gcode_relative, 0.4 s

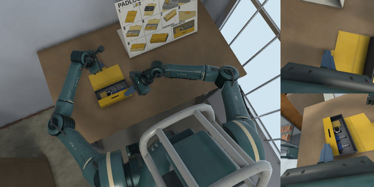R 404 106 49, -17 72 -68, 98 19 -5, 0. L 600 204 16, 17 -34 -92, -98 -18 -11, 0. Base. Camera 103 127 1030, 28 -8 -96, -24 -97 1

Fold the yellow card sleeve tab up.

T1 G91 G1 X0.0 Y0.0 Z0.0 A0.0 B0.0 C0.0 S0.9
T2 G91 G1 X-2.9 Y-0.5 Z17.5
